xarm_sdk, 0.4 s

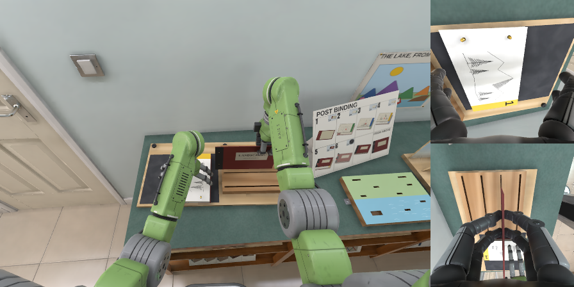R 562 -191 202, 0 0 -100, -100 0 0, 0, tips 18 -5 145, 18 7 146, -18 7 146, -18 -5 146. L 527 101 79, 14 14 -98, 8 98 15, 126, tips 18 97 130, 18 -97 132, -18 -97 132, -18 98 132. Base. Camera 111 -3 796, 63 -1 -78, -2 -100 0
right.set_servo_cartesian([562.0, -190.7, 202.1, 180.0, -0.2, -90.1])
right.set_gripper_position(0)
right.move_thumb(18.5, -4.8, 145.2)
right.move_index(18.4, 7.1, 145.7)
right.move_middle(-18.4, 6.9, 145.6)
right.move_ring(-18.4, -5.1, 145.7)
left.set_servo_cartesian([526.6, 101.5, 79.0, 171.2, 7.0, 174.1])
left.set_gripper_position(850)
left.move_thumb(18.3, 97.0, 129.9)
left.move_index(18.4, -97.3, 131.8)
left.move_middle(-18.4, -97.3, 131.8)
left.move_ring(-18.4, 97.6, 131.6)
base.move(0.0, 0.0, 0.0)

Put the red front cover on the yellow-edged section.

right.set_servo_cartesian([562.2, -87.3, 214.1, 179.8, 0.2, -90.1])
right.move_thumb(18.5, 24.2, 125.2)
right.move_index(18.4, -35.7, 111.2)
right.move_middle(-18.4, -35.1, 112.6)
right.move_ring(-18.4, 36.7, 111.9)
left.set_servo_cartesian([505.1, 139.5, 113.6, 151.8, 15.7, 163.6])
left.move_index(18.4, -97.7, 131.9)
left.move_middle(-18.4, -97.3, 132.0)
left.move_ring(-18.4, 98.1, 131.4)
base.move(0.1, 0.1, 0.0)
